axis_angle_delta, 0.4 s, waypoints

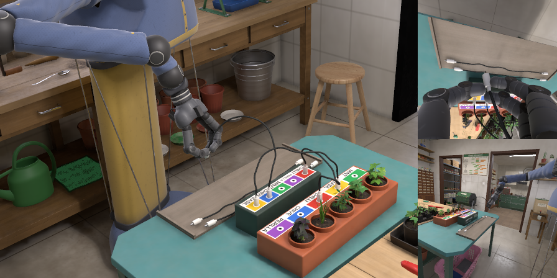R 605 -497 960, 42 5 -91, 13 98 11, 1, tips 0 -15 159, 15 14 160, -15 5 158. Base. Camera 1501 -1843 1878, -49 73 -47, 85 52 -7

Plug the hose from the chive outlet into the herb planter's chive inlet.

position: 11.7 -5.1 8.6; rotation: 0.28 -0.55 0.79 9.4; gripper: 0.0; thumb: 0.0 0.5 -0.3; index: 0.0 -0.7 -0.3; middle: 0.0 0.0 0.0
